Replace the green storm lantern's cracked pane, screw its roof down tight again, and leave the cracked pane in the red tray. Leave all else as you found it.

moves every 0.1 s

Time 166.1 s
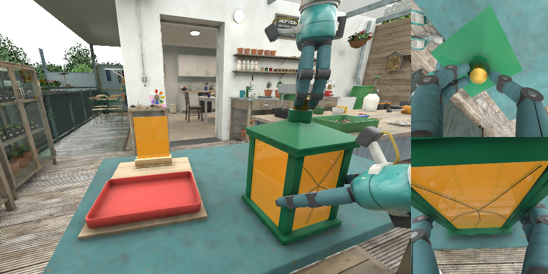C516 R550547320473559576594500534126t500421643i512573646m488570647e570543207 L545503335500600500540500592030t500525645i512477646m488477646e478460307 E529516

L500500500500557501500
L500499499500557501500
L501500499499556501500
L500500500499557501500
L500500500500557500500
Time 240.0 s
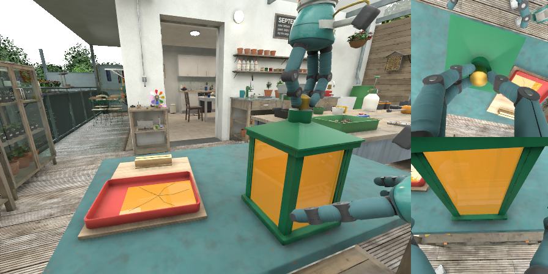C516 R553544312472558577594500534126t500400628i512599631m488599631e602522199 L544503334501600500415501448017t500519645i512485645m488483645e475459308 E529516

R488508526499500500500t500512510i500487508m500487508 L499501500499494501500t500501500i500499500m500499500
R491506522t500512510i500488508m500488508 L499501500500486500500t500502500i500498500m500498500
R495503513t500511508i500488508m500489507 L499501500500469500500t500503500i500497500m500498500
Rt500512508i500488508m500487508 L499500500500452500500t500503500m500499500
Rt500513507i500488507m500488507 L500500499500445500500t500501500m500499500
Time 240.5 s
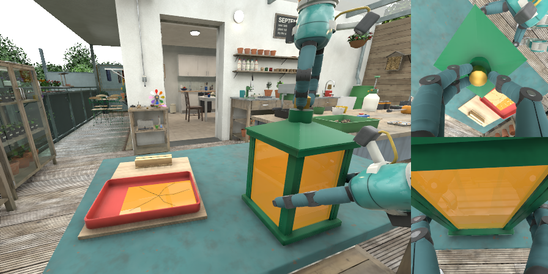C516 R549547320472559576594500534126t500419642i512580643m488579643e597523208 L544503334501600499456500410025t500523645i512481646m488480646e476459308 E529516

Rt500511504i500488504m500489504 L500500499500444500500
Ri500501499m500489502 L501500500500443500500
Rt500495498m500495501 L501500500500443500500i500500499
Rt500498500i500498502m500497502 L501500500500443499500
Rt500503502i500491504m500495503 L501500500500444499500i500501499
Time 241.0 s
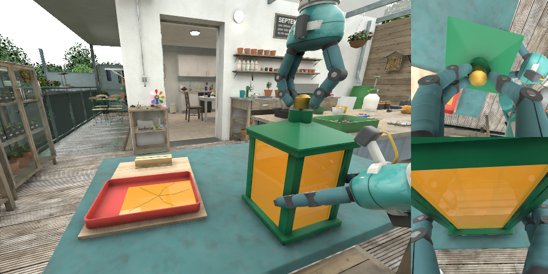C516 R550547320472559576594500534126t500421643i512579644m488573646e597523208 L545503334501600499558499419025t500522645i512481645m488479646e476459308 E529516

Rt500509503m500490504 L500500500500443499500
L500500500500443500500
Rt500510504i500491504m500488503 L500500501500443500500
L501500500500443500500i500501501
L500500500500444499500
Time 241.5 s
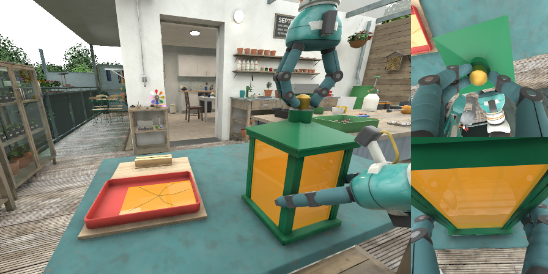C516 R550547320473559576594500534126t500423644i512577645m488571647e597523208 L545503334501600499599499513025t500522645i512481646m488479646e477458308 E529516

L499500501500444499500
L499500501500443500500e501504500
L500500500500443500500i500499500
L500500500500443500500t500501500i500497500m500498500
L499499501500444499500i500496500
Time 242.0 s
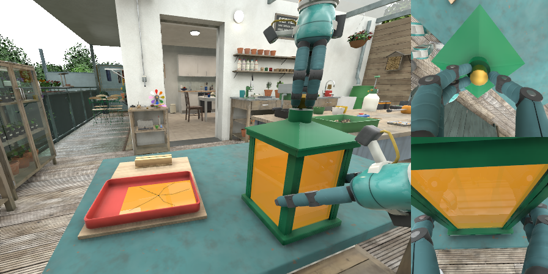C516 R550546320472559576594500534126t500422644i512577645m488571646e597523208 L545503335501600499545500589026t500523645i512480646m488479646e477459308 E529516

L499500500500444499500
L499501500500444500500
L499500500499443500500t500501501m500499501
L499500500500443500500
L499500500500443500500
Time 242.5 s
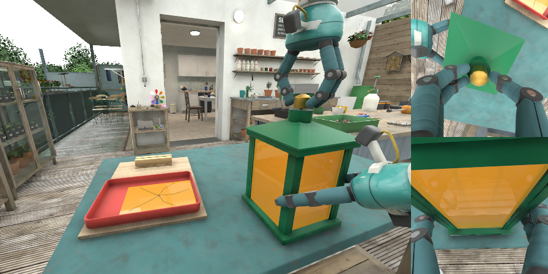C516 R550546320473559576594500534126t500422644i512577645m488571646e597523208 L544503335500600499435501576030t500524646i512477646m488477647e476459308 E529516

L499500500500443499500i500499501
L499500499500443499500
L499500499500448500500
L500500500500468500500
L500500500500489500500
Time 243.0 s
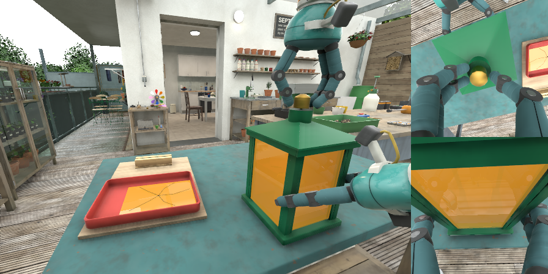C516 R550546320472559576594500534126t500422644i512577645m488571646e597523208 L544503334501600499400501503031t500524646i512476647m488477647e476459308 E529516

hold
hold
L499499500t500495500i500505500m500505500
L499498500t500494500i500506500
L500498501i500506500m500506500
L500499501500502500500t500492497i500506498m500506498
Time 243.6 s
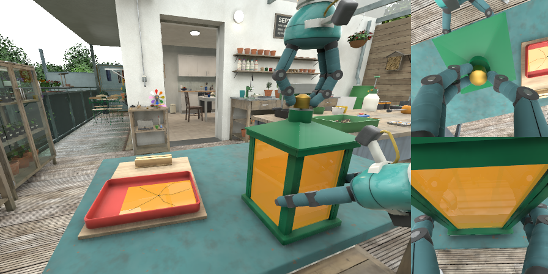C516 R550546320473559576594500534126t500422644i512577645m488571646e597523208 L544503334501600499400501503021t500520646i512482647m488481647e476459308 E529516

Rt500510504i500492503 L500499500500507500500t500486494i500510496m500511496
L500499500500515500500t500490496i500506497m500507497
L500499500500532500500m500507497
L500499500500548500500t500490496i500505498
L500499500500555500500t500489496i500507498m500508497
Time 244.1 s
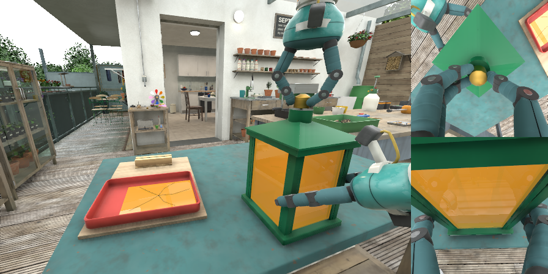C516 R550546319472559576594500534126t500422644i512576645m488571646e597523208 L544503335501600499418501557019t500518645i512483646m488482646e476459308 E529516

L500499500500556500500t500487495m500510497
L501499500500557500500t500486494i500508497
L501499500500557501500t500485493i500509496m500512496
L501499500500557501500t500483492i500511496
L501498499500557500500m500513495
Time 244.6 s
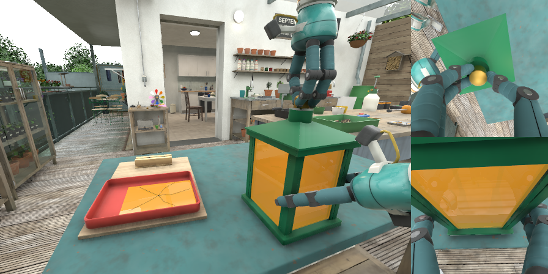C516 R550546319472559576594500534126t500422644i512576645m488571646e597523208 L544503335501600499512501599017t500518645i512484646m488482646e476458308 E529516

L501498499500557500500t500483492
L500498499500556500500
L500498498500556500500m500514495
L500498498500557500500t500482492i500512496
Rt500511504i500494503m500488503 L500498498501557500500
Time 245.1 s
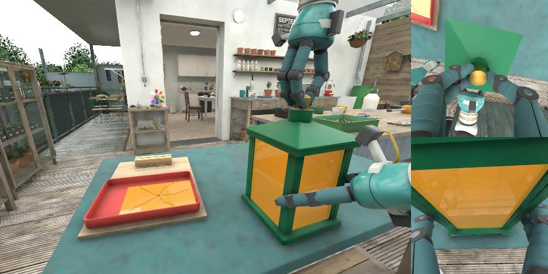C516 R550546319472559576594500534126t500422644i512576645m488571646e597523207 L545503335501600499593500537017t500518645i512484646m488483646e477458308 E529516

L500498498501556500500
L499498498500556500500
L499498498500557500500
L499498499500557500500t500483493i500511496m500512496
L499498499500557500500
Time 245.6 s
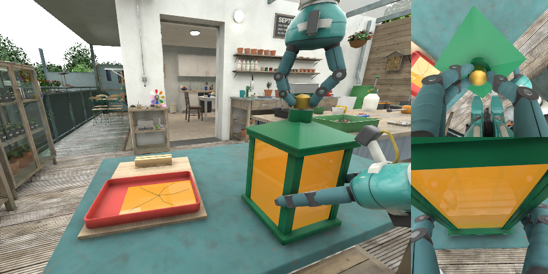C516 R550546319472559576594500534126t500423644i512578645m488571646e597523207 L545503334501600499583499445017t500518645i512484646m488482646e476458308 E529516

L499498499500557500500
L499499499500557500500t500485493i500510496e500503500
L499498500500556500500
L499498500500557500500t500486494i500509497m500511496
L499499500500556500500
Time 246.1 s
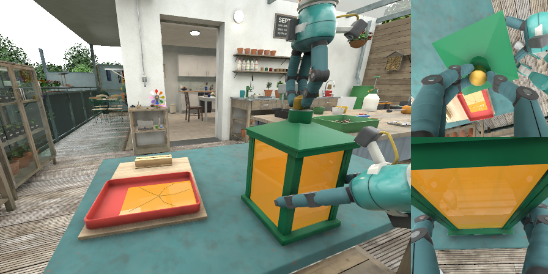C516 R550547319473559576594500534126t500423644i512577645m488571646e597523207 L544503334501600499480500402018t500518645i512484646m488482646e476459308 E529516

L499499500500556501500t500487494
L499498500500557501500
L500498500500553500500
L500499500500533500500
Lt500485494
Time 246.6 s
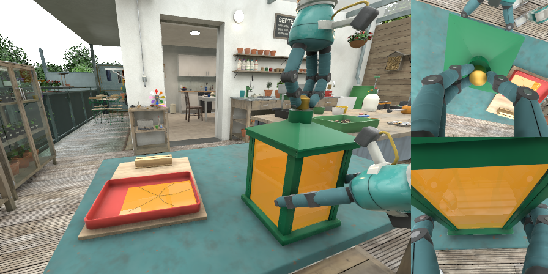C516 R550547319473559576594500534126t500423644i512577645m488571646e597523207 L544504334501600500414501448018t500518645i512484646m488482646e475459308 E529516

hold
Lt500484493i500510496m500512495
Lt500488495i500507497m500509497
Lt500496498i500502499m500503499
L500498500500499500500t500501500i500499500m500499500
L500498500500494500500t500502500i500498500m500498500
L500499499500486500500t500503500i500497500m500497500
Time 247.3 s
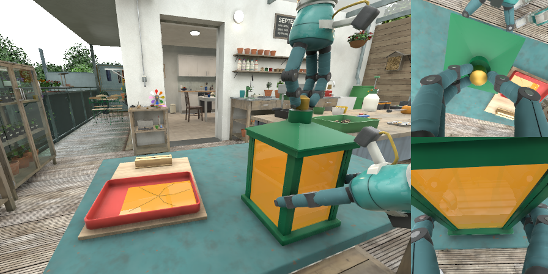C516 R549547320473559576594500534126t500423644i512577645m488571646e597523208 L544503334501600500418501443023t500521645i512482646m488480646e475459308 E529516

L500499499499469500500t500503500i500497500m500497500
L500500500499453500500i500497500
L501500500500445500500t500501500i500497500
L501500500500443500500t500501500m500499500
L501500500500444500500i500498500
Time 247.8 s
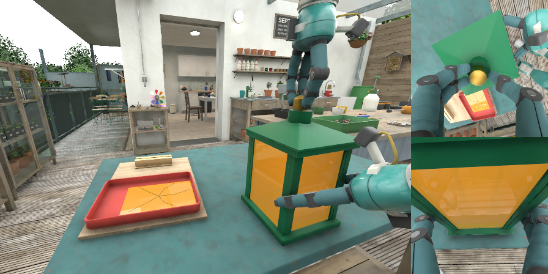C516 R549547320473559576594500534126t500423644i512577645m488571646e597523208 L544503334501600499497499400029t500523645i512478646m488477646e476458308 E529516

L501500500500444500500t500501500m500499500
L501499500500443500500
L500499500500443499500
L500500500501443500500e499504501
L500500501500443500500
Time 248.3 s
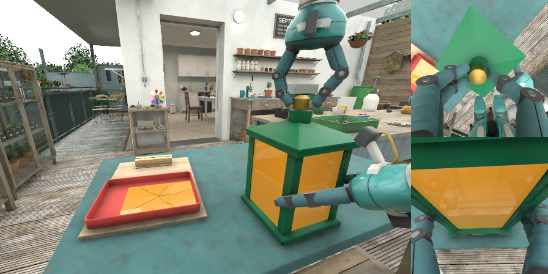C516 R549547320472559576594500534126t500423644i512577645m488571646e597523208 L545503334501600499587499450030t500524645i512477646m488477646e476459308 E529516

L501500501500443500500
L500499501500444500500
L500500501500444500500
L500500501500443499500
L500500501500443499500
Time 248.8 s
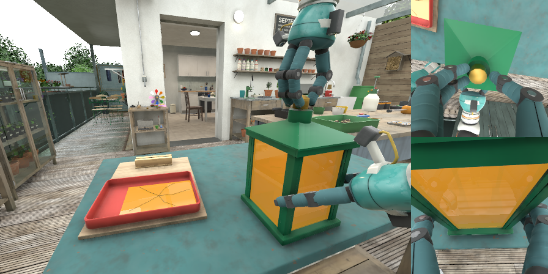C516 R549547320472559576594500534126t500423644i512577645m488571646e597523208 L545503335501600499585499552030t500524645i512477646m488477646e477459308 E529516

L499500501500443500500
L499500500500443500500
L500500500500443500500
L499500500500443500500
L499500500500443500500
